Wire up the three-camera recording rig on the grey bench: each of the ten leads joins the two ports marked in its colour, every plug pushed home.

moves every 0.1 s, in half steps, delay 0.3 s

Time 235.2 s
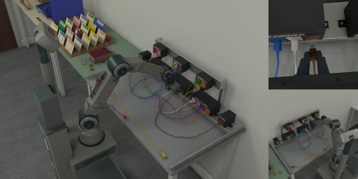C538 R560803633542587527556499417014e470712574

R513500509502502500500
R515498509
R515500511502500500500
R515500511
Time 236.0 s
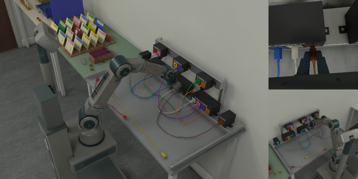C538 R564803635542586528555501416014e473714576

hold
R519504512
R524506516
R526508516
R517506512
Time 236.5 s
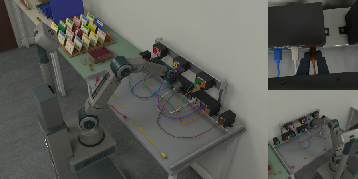C538 R564803636541587528555501416014e474714576

R511504507
R502502502
hold
R502502502
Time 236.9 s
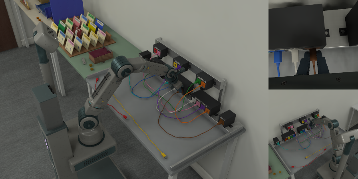C538 R565803636540587527554501416014e476715577

hold
hold
R502502502500500500510
hold
R502502500
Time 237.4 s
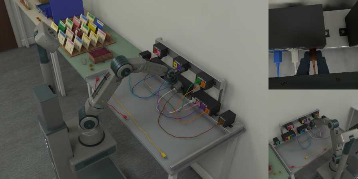C538 R565803636542586528555501416014e475714576

hold
R498494498
R496490496
R489478491
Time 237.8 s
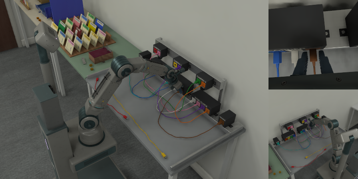C538 R565803636542587528555501416024e475715577

R484464485
R477448474500496500504
R472436459500488500500
R462432443502478500500
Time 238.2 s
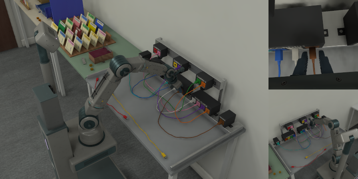C538 R564800635542586528554501416024e473713576

R449434437502470500500
R434442440500464500500
R417452452500462502500
R402462466500460502500
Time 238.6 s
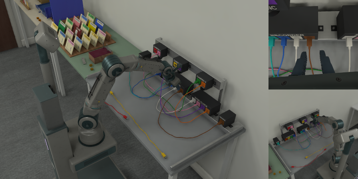C538 R557787626539586533563501423028e464708568

R395472476500460502500
R390482489500460500500
R389490497502460500500
R382490502504460500500
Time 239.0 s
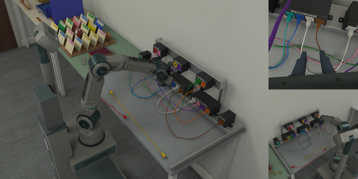C538 R539778616529586541582500442028e447701561

R367480501507460493500
R481490490502500498500 B500500500
hold
hold
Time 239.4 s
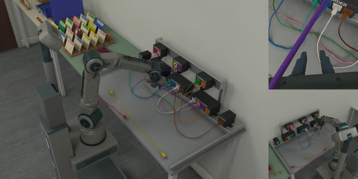C538 R526781618511590543592507462028e436699564

hold
R496498500500500498500
R495494494
R502494500
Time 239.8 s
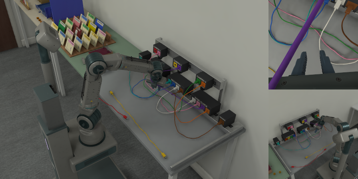C538 R524781616506591541592511462028e442700562

hold
hold
hold
hold
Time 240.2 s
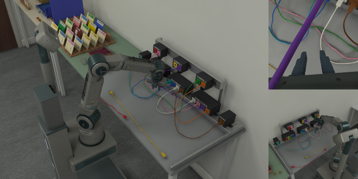C538 R524782617502592539592514462028e446701561

R504496498503506490500
R512498497503510488500
R524504496501518486500
R534510495499524486500
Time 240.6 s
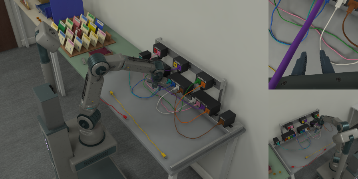C538 R525782617503592539592513462028e446701561

R542516496499526486500
R546518495497528486500
R541516490495530488500
R531510485495532490500
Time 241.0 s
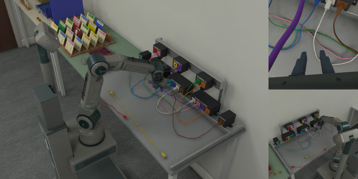C538 R530784616514592538587507451028e446701561

R522506480495536492500
R518504476495536492500
R516502474493536493500
R515502472493536495500
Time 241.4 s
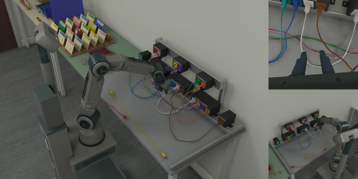C538 R537787614528591530574500433028e447701562

R515502472493536495500
R515502472493536495500
R513502473492536497500
R513502473492536499500
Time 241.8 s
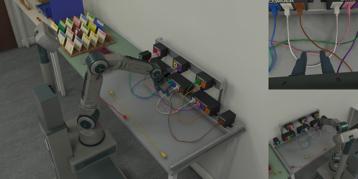C538 R541787609538591518554494416028e445701564

R515504472492536499500
R515504472492536497500
R516502474492536499500
R514500475492536499500
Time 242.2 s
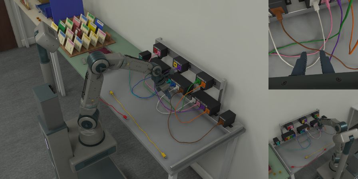C538 R544788603543590503531488406028e445701566

R514502475490534501500
R512502477492532501500
R510502481494524501500
R507502487496516500500
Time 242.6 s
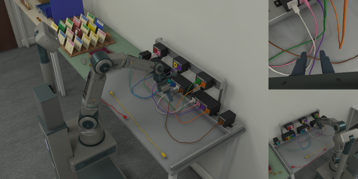C538 R547788598542590489509483402028e449702568

R501502494498508500500
R502500498
hold
hold
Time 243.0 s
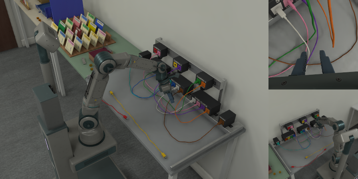C538 R549789594539589477491479403028e454704570

hold
hold
hold
hold
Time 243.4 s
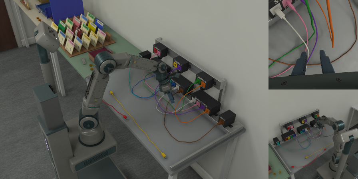C538 R549789594539589477491479403028e454704570

R490494505500498500500
R479488510500492500500
R464484518502482500500
R452484523504474500500
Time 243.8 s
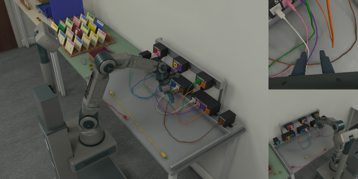C538 R549789594539589477491479403028e454704570

R446486525504468500500
R446490527504464500500
R446494527504464500500
R446494527504464500500
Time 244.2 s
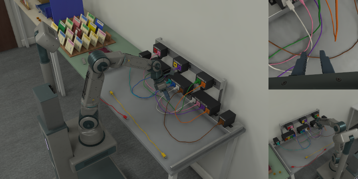C538 R541786598542589484504480402028e446701569

R446494527504462500500
R446496527506462499500
R446498527506462501500
R446500527504462502500
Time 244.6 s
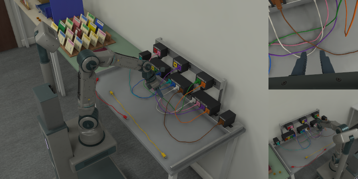C538 R529784603545589498530482406028e433699568

R446500527504462502500
R444500528504462502500
R446502527504462502500
R446504527504462502500
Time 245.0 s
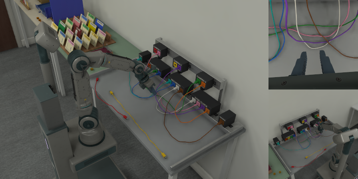C538 R518784609544589513554485417028e421698566

R446504527504462502500
R446502527504462502500
R446504527504462504500
R446506527502462504500e485502487
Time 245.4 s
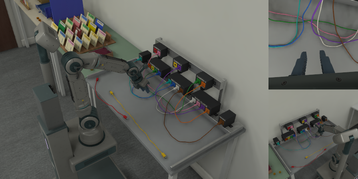C538 R507785615538589526575488434028e413699563

R446506527502462504500
R446506527504462504500
R446508527504462504500
R448508527502462504500
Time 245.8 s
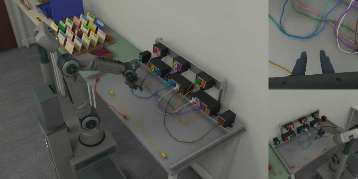C538 R496785620528589537590490457028e409699560

R446510527502462504500
R446512527502462504500
R446512527502464504500
R449512529502464504500
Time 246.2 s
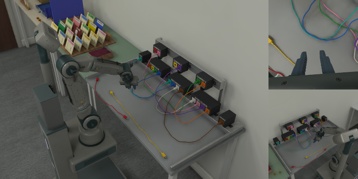C538 R486787625516588544598493479028e408700557

R448514527502462504500
R450516527500462504500
R450518527501462506500
R451520529501462506500
